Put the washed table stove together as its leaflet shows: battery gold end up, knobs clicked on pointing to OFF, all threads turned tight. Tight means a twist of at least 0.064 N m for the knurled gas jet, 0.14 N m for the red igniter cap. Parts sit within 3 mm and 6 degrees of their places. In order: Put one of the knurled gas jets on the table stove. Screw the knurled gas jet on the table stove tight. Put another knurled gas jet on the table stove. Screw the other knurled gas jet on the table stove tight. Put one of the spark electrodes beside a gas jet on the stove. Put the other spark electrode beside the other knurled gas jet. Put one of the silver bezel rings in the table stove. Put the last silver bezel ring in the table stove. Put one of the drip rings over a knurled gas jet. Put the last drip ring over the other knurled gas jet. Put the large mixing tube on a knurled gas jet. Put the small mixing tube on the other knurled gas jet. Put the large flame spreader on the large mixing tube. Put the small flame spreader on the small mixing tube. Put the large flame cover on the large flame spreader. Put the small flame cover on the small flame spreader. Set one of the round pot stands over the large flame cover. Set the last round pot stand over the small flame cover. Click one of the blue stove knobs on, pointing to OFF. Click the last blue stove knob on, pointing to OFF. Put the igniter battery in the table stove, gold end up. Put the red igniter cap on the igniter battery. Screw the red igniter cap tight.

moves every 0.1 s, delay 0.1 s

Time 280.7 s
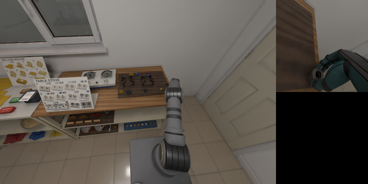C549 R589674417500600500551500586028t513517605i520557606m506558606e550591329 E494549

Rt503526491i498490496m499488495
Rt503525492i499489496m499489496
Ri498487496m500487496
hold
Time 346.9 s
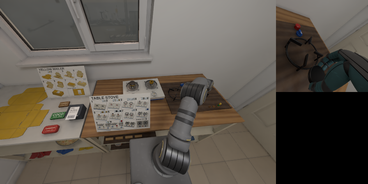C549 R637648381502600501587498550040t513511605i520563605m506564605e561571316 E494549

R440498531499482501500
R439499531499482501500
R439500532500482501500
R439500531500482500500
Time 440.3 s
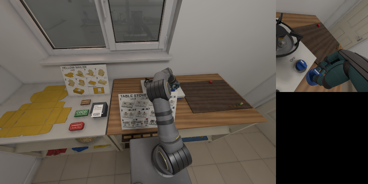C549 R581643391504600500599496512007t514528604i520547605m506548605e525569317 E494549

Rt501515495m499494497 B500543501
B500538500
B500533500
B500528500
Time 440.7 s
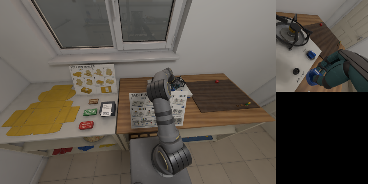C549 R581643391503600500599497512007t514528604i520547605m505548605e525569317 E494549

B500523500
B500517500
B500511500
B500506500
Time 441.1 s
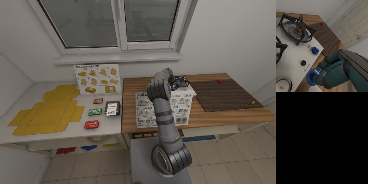C549 R581643391503600500599497512007t513528604i520547605m505548605e525569317 E494549

hold
hold
R500501500
R497506501
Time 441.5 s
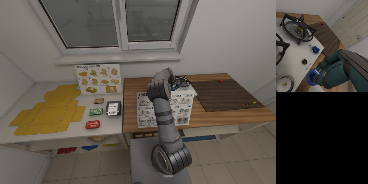C549 R581643391503600500599497512007t513528604i520547605m505548605e525569317 E494549

R492513501
R487523503500501500500
R484528503
R485526503
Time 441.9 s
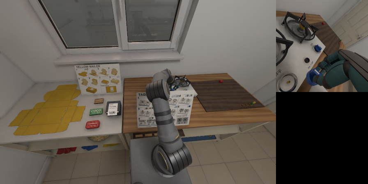C549 R578647391503600500599497512007t513528604i520547605m505548605e523571318 E494549

R489519502
R494510501
hold
hold
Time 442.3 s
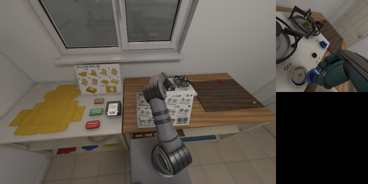C549 R574654392503600500599497511007t513528604i520547605m505548605e521575320 E494549

hold
R500503508500501500500
R500506515
R501512517
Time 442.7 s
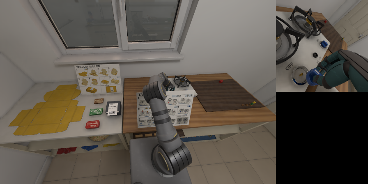C549 R574655393503600500599497511007t513528604i520547605m505548605e521575320 E494549

R501515513
R501514507
R500510503
R500506500
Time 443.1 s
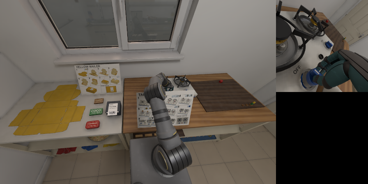C549 R574660397503600500599497510007t513528604i520547605m505548605e523581324 E494549

R500504500
hold
hold
R501500500
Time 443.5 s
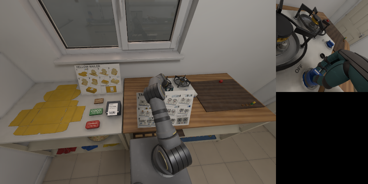C549 R574661398503600500599497510007t513528604i520547605m505548605e523582325 E494549

Rt501515495i498491496
hold
hold
R501501500
R501503500
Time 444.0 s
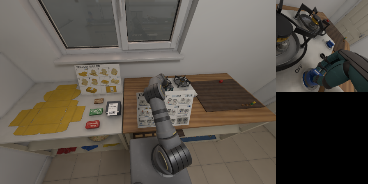C549 R574661398503600500599497510007t513528604i520547605m505548605e523582325 E494549

R501504500
R501505500
R501506500
R501507500
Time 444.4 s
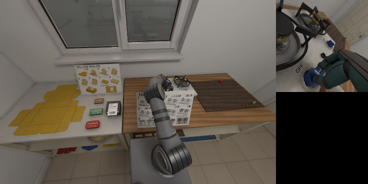C549 R574662398503600500599497511007t513528604i520547605m505548605e523583325 E494549

R501507500
R501508499
R501510499
R501511499
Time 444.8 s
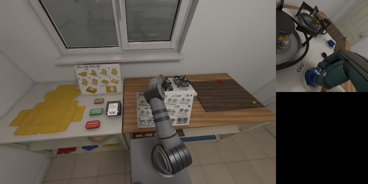C549 R574663398503600501599497511007t513527604i520546605m505547605e523584326 E494549

R501513500
R501514500i498493498m500493497
R501501501
hold
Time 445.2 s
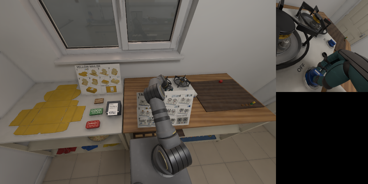C549 R574664398503600501599497511007t513527604i520546605m505547604e523584326 E494549

hold
R501501500
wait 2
R501499499
R500498499
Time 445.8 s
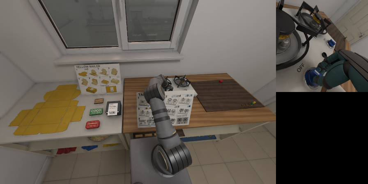C549 R574663398503600500599497510007t512527604i520546605m506547605e523584325 E494549

hold
R501498500
R501498500
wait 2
Rt501508498i499496499m499496499
Rt500501500i500499500m500499500
Rt500499500i500501500m500501500
Rt500499500i500502500m500502500
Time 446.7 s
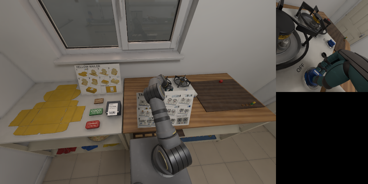C549 R574663397503600500599497510009t513526605i520547606m506548606e523583325 E494549

Rt500499499i500503499m500503499
Rt500498500i500503500m500503500
Rt500492500i500510500m500509500
Rt500493500
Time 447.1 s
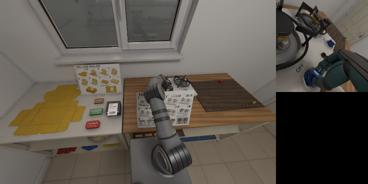C549 R574663398503600500599497510014t513524604i520550605m506551605e523583325 E494549

Rt500496500
Rt500501500m499503500
hold
hold
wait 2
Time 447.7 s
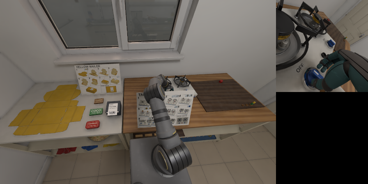C549 R574663398503600500599497510026t513520604i520558606m505559605e523583325 E494549

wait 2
R500488500t500499500i500501500m500501500
R502474499
R511458497500501500500
R524453493500503500500
R542463488500505501500
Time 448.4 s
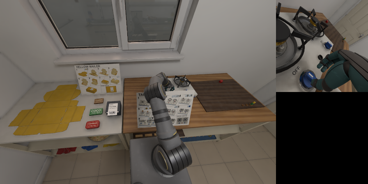C549 R575656397503600500599497510028t513520604i520559606m505560605e523580323 E494549

R557479484500506501500
R566492482499507501500
R569498481499507501500
R569499481500507501500
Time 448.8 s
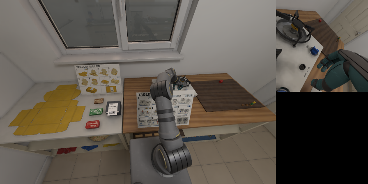C549 R591646393502600500600498504028t513519604i520559606m505560605e531575322 E494549

R569500481501507501500
R567500481501507501500
R563500482500506501500
R550500486500505501500
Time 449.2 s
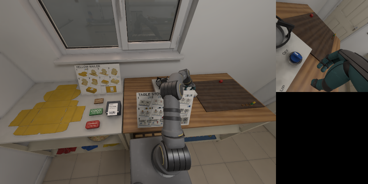C549 R614646386501600500600499496028t513519604i520559606m505560605e543577324 E494549

R535499490
R518500495501502500500
R508499498
hold
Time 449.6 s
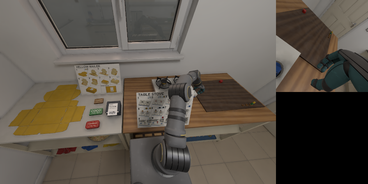C549 R628646382500600500600500491028t513519604i520559606m505560605e552580324 E494549

hold
R500500500
hold
B499496500
B498489500
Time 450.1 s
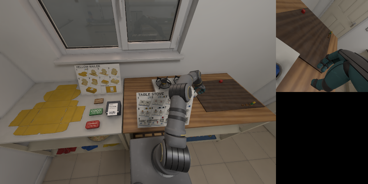C549 R629646382500600500600500490028t513519604i520559606m505560605e552580324 E494549

B497481500
B496473500
B495465500
B494457499
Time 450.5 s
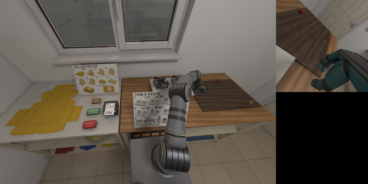C549 R629646382500600500600500490028t513519604i520559606m505560605e551580324 E494549

B493450499
B492444499
B491438500
B490433499
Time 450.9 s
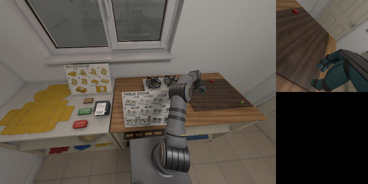C549 R629646382500600500600500490028t513519604i520559606m505560605e550580324 E494549

B490429499
B490427499
B489425499
B488423499
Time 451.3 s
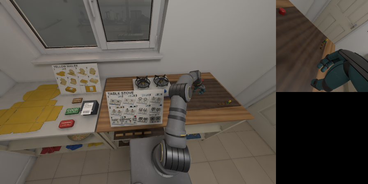C549 R629646382500600500600500490028t513519604i520559606m505560605e552580324 E494549

B488422499
B489423499
B489425499
B490427500
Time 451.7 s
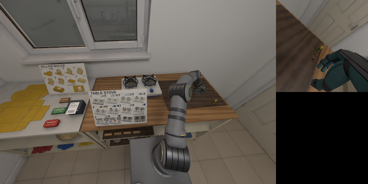C549 R629646382500600500600500491028t513519604i520559606m505560605e548580325 E494549

B490430500
B491435499
B491440499
B492446499
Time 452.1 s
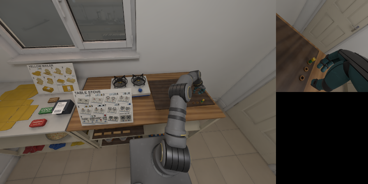C549 R628647382500600500600500491028t513519604i520559606m505560605e549580325 E494549

B493452500
B494459500
B495466500
B496475499
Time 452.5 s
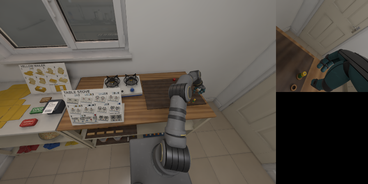C549 R628647382500600500600500491028t513519604i520559606m505560605e550580324 E494549

B498483499
B499491500
hold
hold
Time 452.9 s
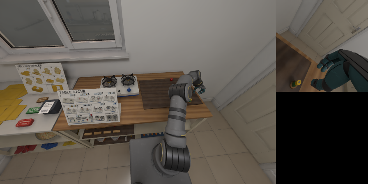C549 R628647382500600500600500491028t513519604i520559606m505560605e552580324 E494549

hold
hold
R500510500
R499521501
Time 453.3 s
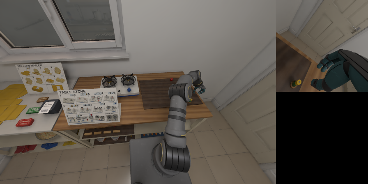C549 R629646382500600500600500491028t513519604i520559606m505560605e552580324 E494549

R499538501
R499549502
R500550501
R500543501
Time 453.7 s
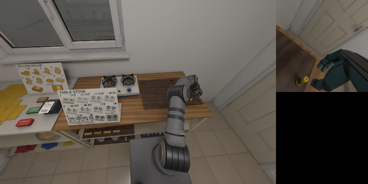C549 R628657383500600500600500490028t513519604i520559606m505560605e553585326 E494549

R500530500
R499520500
R499511500
hold
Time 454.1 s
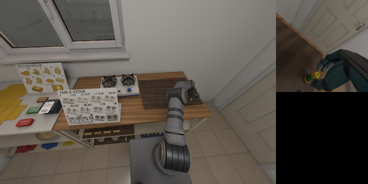C549 R628669383500600500600500490028t513519604i520559606m505560605e554592328 E494549

hold
hold
Rt500503500i500496500m500497500
Rt500505500i500494500m500495500
Rt500505500i500494500m500495500
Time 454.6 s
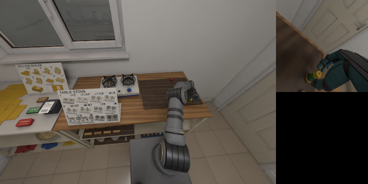C549 R628670383500600500600500491025t513520604i520558606m505559605e554593329 E494549

Rt500505500i500494500m500495500
Rt500504500i500494500m500495500
Rt500504500i500494500m500495500
Rt500504500i500494500m500495500
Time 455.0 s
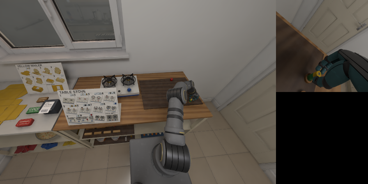C549 R628670383500600500600500491013t513526604i520550606m505552605e554592329 E494549

Rt500504500i500493500m500495500
Rt500501500i500498500m500499500
Rt500505498i499497498m500498498
Rt501510497i498496497m500497498
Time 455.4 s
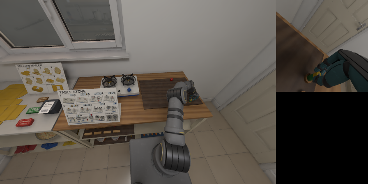C549 R628670383500600500600500491008t513527605i521546607m505549606e554592329 E494549

Rt501512496i499495497m500495498
Rm500495498
Ri499494498m500494498
hold
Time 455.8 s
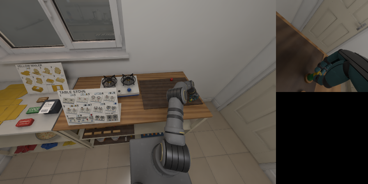C549 R628670383500600500600500490006t513529604i521546605m505550605e554593329 E494549

Ri498495498
hold
hold
R500488500
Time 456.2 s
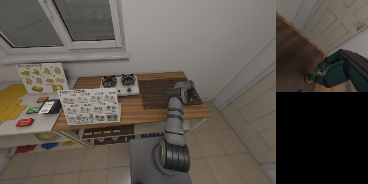C549 R628670383500600500600500491006t513529604i520545605m506549606e554593329 E494549

R500475500
R500455500
R497444500
R487446502500495500500
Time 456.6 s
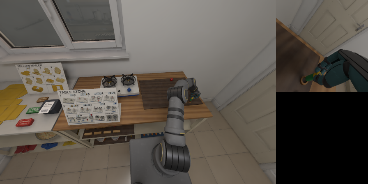C549 R628661383500600500600500491006t513529604i520546605m506549606e553589328 E494549

R474457504499489500500
R460475506499483500500
R451487508500479500500
R446496509500477500500m499493497
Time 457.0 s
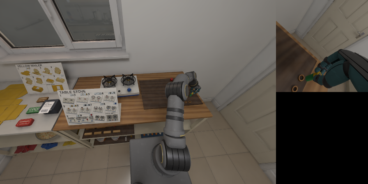C549 R619648384500600500600500504006t513529604i520546605m506549606e547577324 E494549

R444499510500477501500
R443500510499477501500
R443500509499477501500
R444500509500476500500
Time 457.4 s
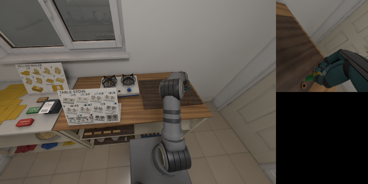C549 R603647387500600500596500527006t513529604i520545605m505549606e538568318 E494549

R444500509500476500500
R444500510500477500500
R444500510500477500500
R444499509500477500500
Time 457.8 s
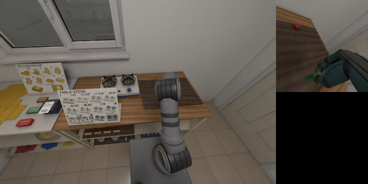C549 R581647391500600500583500556006t513529604i520545605m505549606e531563313 E494549

R444499509500476501500
R444500509500476501500
R444500510500476501500
R444500509500477500500
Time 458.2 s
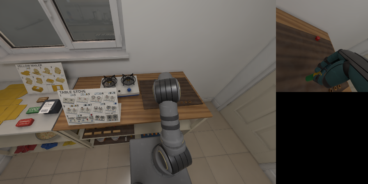C549 R562647394500600500564500576006t513529604i520545605m505549606e528559308 E494549

R444499510500477500500
R444500509500477500500
R445499510500476501500
R444499510500476501500
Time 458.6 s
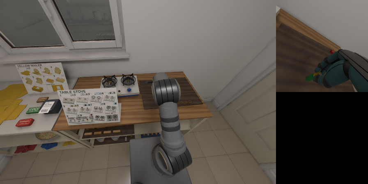C549 R543647397500600500541500591006t513529604i520545605m505549606e527558306 E494549

R445499510500476501500
R444500509500477500500
R444500509500477500500
R444500509500477500500
